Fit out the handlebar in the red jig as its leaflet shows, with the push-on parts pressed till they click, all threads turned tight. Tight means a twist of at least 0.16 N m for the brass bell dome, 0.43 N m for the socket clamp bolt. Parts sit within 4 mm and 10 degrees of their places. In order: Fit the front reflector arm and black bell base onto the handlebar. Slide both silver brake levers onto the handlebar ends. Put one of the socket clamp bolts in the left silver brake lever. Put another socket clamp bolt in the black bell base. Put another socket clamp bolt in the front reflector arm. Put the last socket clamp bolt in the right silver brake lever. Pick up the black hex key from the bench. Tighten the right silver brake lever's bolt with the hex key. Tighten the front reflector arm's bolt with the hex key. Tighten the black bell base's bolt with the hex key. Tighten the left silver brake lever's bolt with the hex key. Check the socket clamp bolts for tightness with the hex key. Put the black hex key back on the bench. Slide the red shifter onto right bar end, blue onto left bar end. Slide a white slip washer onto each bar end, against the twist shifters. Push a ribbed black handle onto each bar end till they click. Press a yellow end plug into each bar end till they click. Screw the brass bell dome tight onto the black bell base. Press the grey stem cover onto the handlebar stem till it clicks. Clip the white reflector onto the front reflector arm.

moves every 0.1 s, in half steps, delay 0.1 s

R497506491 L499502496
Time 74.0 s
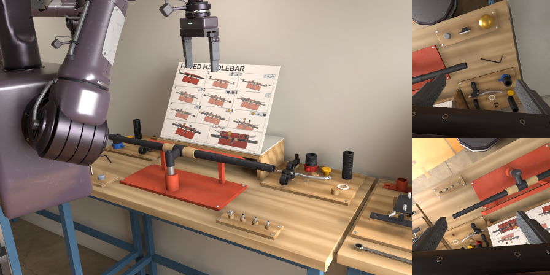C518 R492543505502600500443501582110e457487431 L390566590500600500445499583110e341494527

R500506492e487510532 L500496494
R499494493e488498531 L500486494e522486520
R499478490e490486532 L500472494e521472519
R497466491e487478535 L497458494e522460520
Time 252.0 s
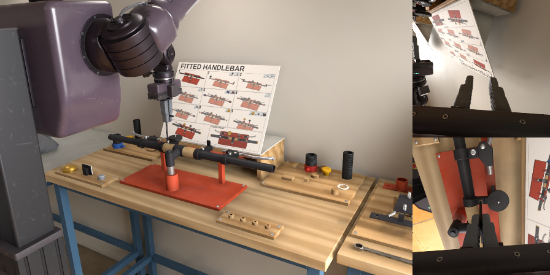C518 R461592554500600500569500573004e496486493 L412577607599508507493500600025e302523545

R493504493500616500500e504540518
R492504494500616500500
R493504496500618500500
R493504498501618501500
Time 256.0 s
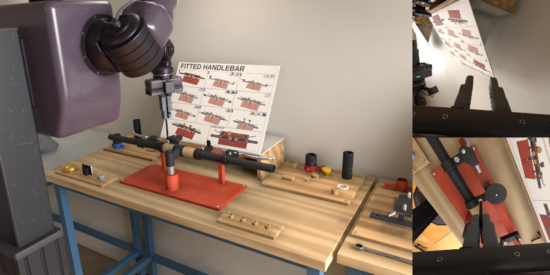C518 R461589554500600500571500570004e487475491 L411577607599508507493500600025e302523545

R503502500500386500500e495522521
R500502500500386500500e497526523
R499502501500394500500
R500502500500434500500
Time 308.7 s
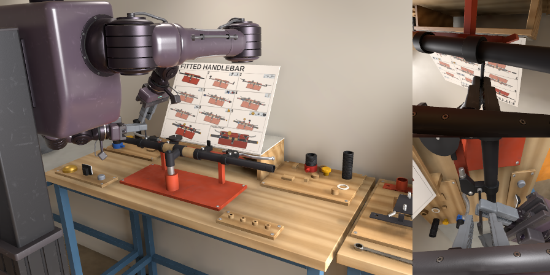C518 R440593568457585531442500418024e515525487 L441599569590509542458500591004e324547560

hold
R500502494
hold
hold
L500502494500500500522
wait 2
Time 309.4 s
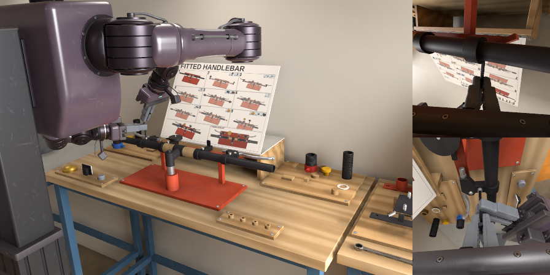C518 R440593568457585531442500418005e515525487 L441599569590509542458500591004e324547560

hold
hold
hold
L500500494
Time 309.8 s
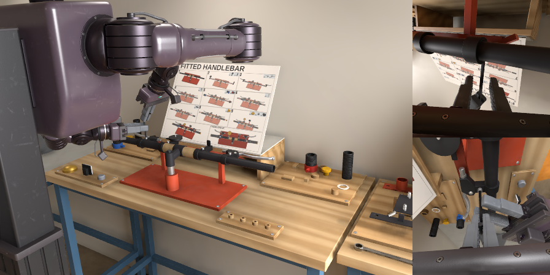C518 R440593568457585531442500419005e516525486 L441599569590509542458500591026e324547560

hold
L494500491
L485500487
L473494478500506500500
L461480468500512500500
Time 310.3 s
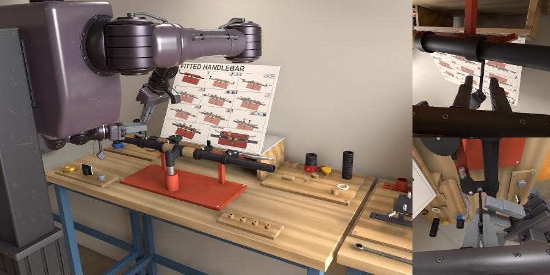C518 R440593568457585531442500418005e516525486 L439599568590509542458500591026e321545559

L458470466500518500500
L468464467500524500500
L479468473500522500500
L488480479500516500500
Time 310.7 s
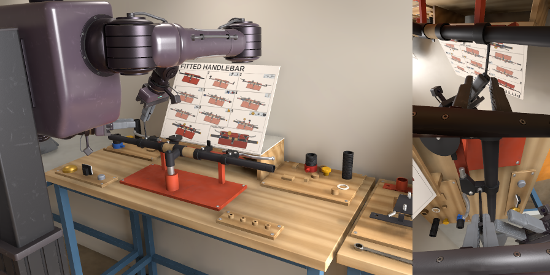C518 R440593568457585531442500419005e516525486 L431591562595509529471500596026e309533553

L495490486
hold
L500500494501502499500
hold
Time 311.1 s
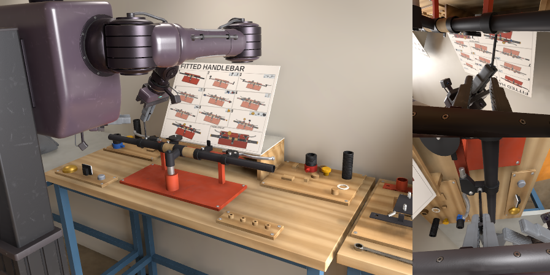C518 R440593568457585531442500418005e516525486 L430589561597509524476500597026e308531551

hold
R500502494500516500500
R500502494500530500500
R500502494500536500500
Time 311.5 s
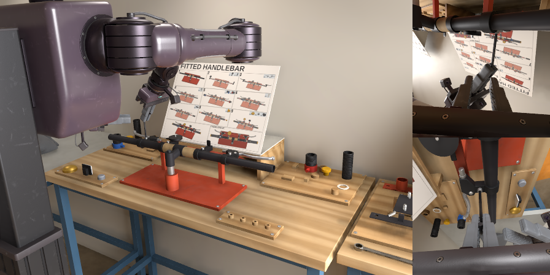C518 R440593568459584535435500424005e516526486 L430589561597508524476500597026e308531551

R500502494497536500500e493502510
R500502494497536500500 Le515506516
R500502494499536499500
R500502494500538500500
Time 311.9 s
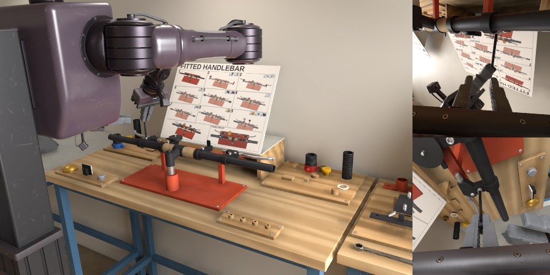C518 R440593568470585544417500444005e515526487 L430589561597508524476500597026e308531552

R501502496499538501500
R500502497499538501500
R501500496500498500500 L500498497
hold
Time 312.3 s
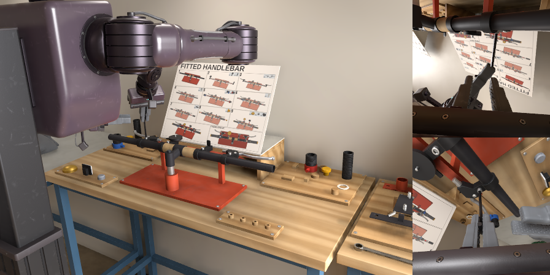C518 R440593568480585549407500463005e514527488 L430589561597508524476500597026e308531551

hold
hold
hold
R499500496500514497500
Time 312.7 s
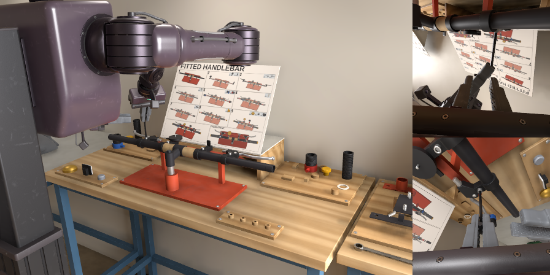C518 R440593568476584548410499457005e514527487 L430589561597508524476500597026e308530551

R499500496500530497500
R499502496500536497500
R499502496500536500500
R500502494500524500500
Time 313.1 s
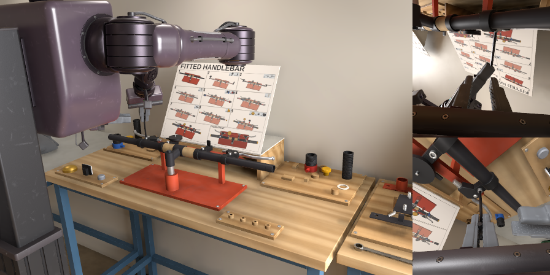C518 R440593568485585551404501471005e511527491 L430589561597508524476500597026e308530551

R501502496501512499500
hold
hold
R500502497500496500500e503498497
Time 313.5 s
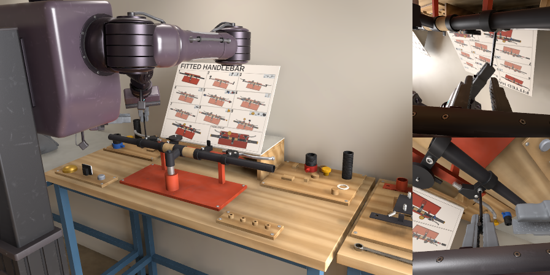C518 R440593568490585552402501480005e510527493 L430589561597508524476500597026e308530551

R500502497500488500500
R501502499500482500500
R501502499501480499500
R501502499501478499500
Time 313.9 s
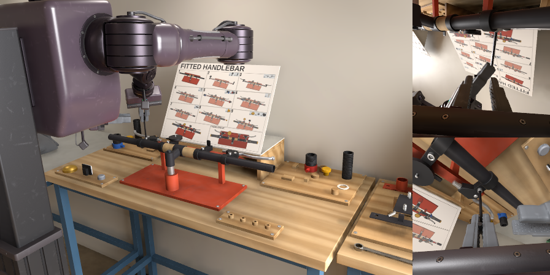C518 R440593568485585551404500471005e512527491 L430589561597508524476500597026e308530552

R501500499501480499500
R500498497500488500500
R500494497
R500486497
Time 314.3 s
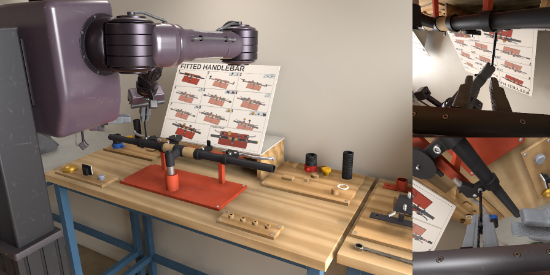C518 R440593568478585548409500458005e514527488 L430589561597508524476500597026e308530551

R500482497501500499500
hold
hold
R499500496
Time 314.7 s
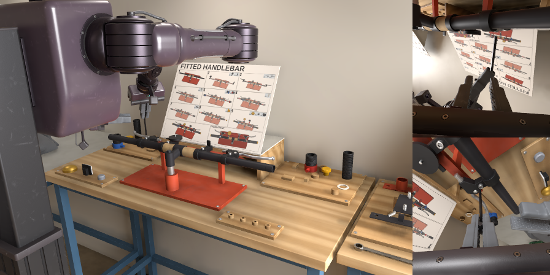C518 R440590569478585549409500458005e514525489 L430589561597508524476500597026e308530551

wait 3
R497500494
R497498494
hold
hold
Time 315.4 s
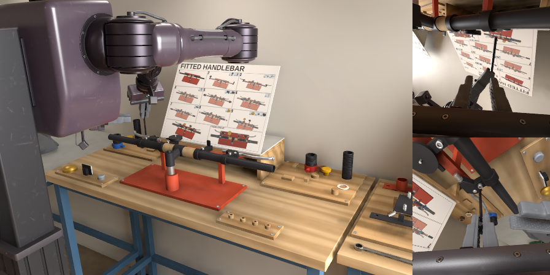C518 R440590569478585549409500458005e514525489 L430589561597508524476500597026e308530551

hold
R502494493500496500500
R506486489500490500500
R519480482500480500500
R531480472500472500500
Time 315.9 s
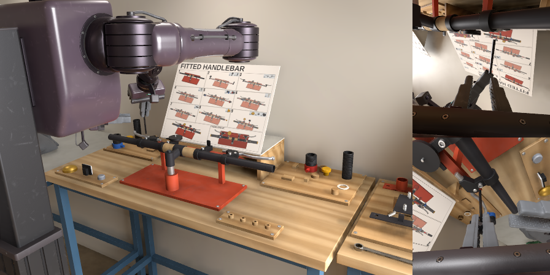C518 R441588568476585547412501453005e516524486 L430589561597508524476500597026e308530551

R547488462500468500500e536492451
R557498458500464500500
R556502460500464500500
R550504462499468499500
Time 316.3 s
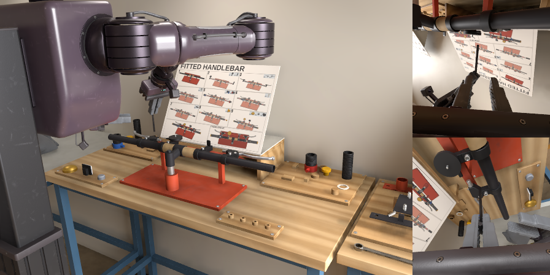C518 R450586561466585541424501435005e523522476 L430589561597508524476500597026e308530551

R539512471499474499500
R526518481499478501500
R514518486499486501500
R507514490500492500500
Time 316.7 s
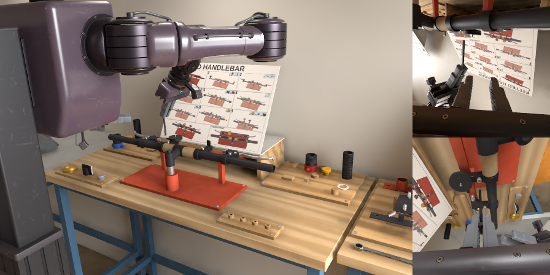C518 R460588555458585532440500420005e527523467 L430589561597508524476500597026e308530551

hold
hold
hold
R500510497
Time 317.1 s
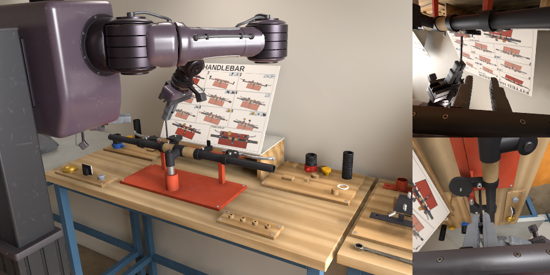C518 R460589555457585531442500418005e527523466 L430589561597508524476500597026e308530551

R500518497
R499518496
R499516496
R500510494
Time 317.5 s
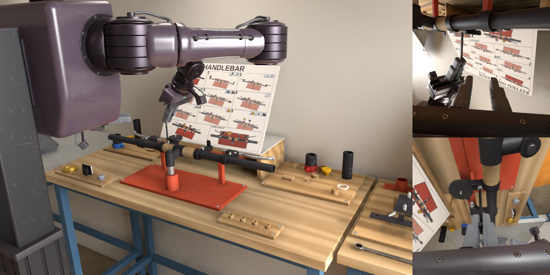C518 R460592555457585531442500418005e527524467 L430589561597508524476500597026e308530551

hold
hold
R500502497499516499500
R500502497500532500500e496504510
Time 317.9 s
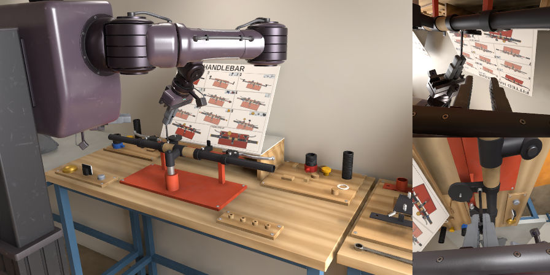C518 R460593555457585531442501418005e527525466 L430589561597508524476500597026e308530551

R501502496500536500500
R501502496500536500500
R501502496500536500500
R501502496500538500500
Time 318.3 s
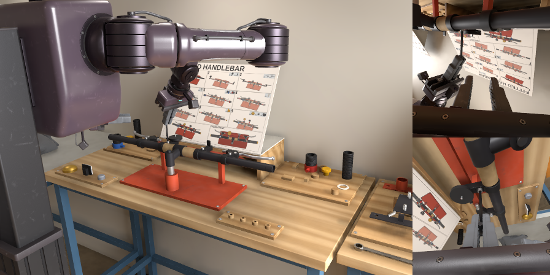C518 R460593555468585542422501438005e528526465 L430589561597508524476500597026e308530551

R501502496500538500500
R500502497500536500500
R500502497500528500500
R501500496500494500500 L500500497
